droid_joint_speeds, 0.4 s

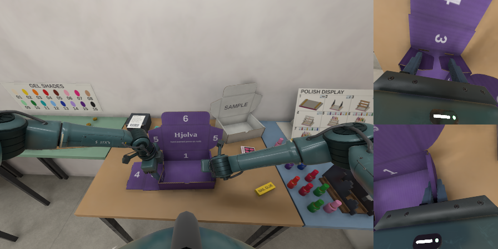R joints 77 28 -119 99 -151 58 -79, 504 -111 861, 57 1 -82, 2 -100 0, 9. L joints 84 32 -118 90 -94 47 -29, 475 119 873, 8 -20 -98, 100 2 8, 66. Torso joints 496. Base. Head 0 40. Camera 113 0 1433, 77 0 -64, 0 -100 0

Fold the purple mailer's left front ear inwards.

[-0.07, -0.03, -0.01, -0.11, -0.05, -0.06, 0.01, 0.94, -0.01, -0.01, 0.01, -0.03, 0.02, 0.00, -0.02, 0.40, -0.001, 0.000, 0.000, 0.000, 0.00, 0.00]
